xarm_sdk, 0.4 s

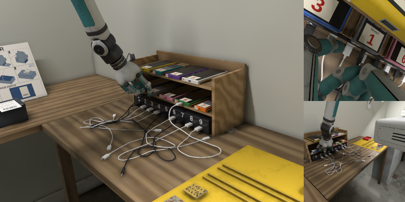R 664 195 88, 52 -7 -85, -22 -97 -5, 38, tips 0 -37 146, -21 7 89, 16 23 146, 15 1 113, 8 -6 116. Base. Camera 165 -793 459, 45 83 -34, 86 -50 -7
arm.set_servo_cartesian([664.4, 194.8, 88.3, -176.4, -31.7, -14.4])
arm.set_gripper_position(203)
arm.move_thumb(0.0, -37.3, 145.8)
arm.move_index(-21.5, 6.6, 89.4)
arm.move_middle(16.4, 23.2, 146.3)
arm.move_ring(14.8, 1.4, 113.3)
arm.move_little(8.3, -5.7, 116.2)
base.move(0.0, 0.0, 0.0)

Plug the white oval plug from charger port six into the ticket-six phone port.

arm.set_servo_cartesian([646.4, 191.6, 105.1, -172.4, -30.4, -11.8])
arm.set_gripper_position(215)
arm.move_thumb(0.0, -38.1, 145.9)
arm.move_index(-20.0, 6.5, 93.3)
arm.move_middle(15.9, 23.3, 146.1)
arm.move_ring(11.8, -13.4, 98.4)
arm.move_little(15.3, 5.3, 99.3)
